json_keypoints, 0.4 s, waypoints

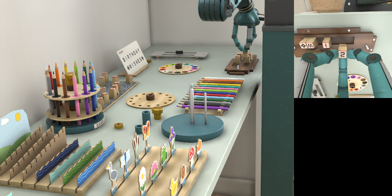R 32 -257 83, 11 -1 -99, 55 83 5, 10, tips 0 -18 151, 14 8 151, -4 3 151. Base. Camera -179 1640 515, 30 -90 -31, -95 -29 -6
{"arm": {"points": [19.2, -255.9, 202.5, 24.0, -269.7, 82.5, 40.4, -245.1, 84.0], "thumb": [0.0, -18.1, 151.4], "index": [14.0, 8.1, 151.2], "middle": [-4.4, 2.6, 150.7]}, "base": [0.0, 0.0, 0.000]}

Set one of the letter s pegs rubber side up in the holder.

{"arm": {"points": [14.5, -252.6, 184.1, 17.8, -261.8, 64.1, 28.5, -245.0, 64.7], "thumb": [0.0, -10.7, 148.4], "index": [4.0, 3.1, 146.2], "middle": [-0.3, -0.5, 148.5]}}
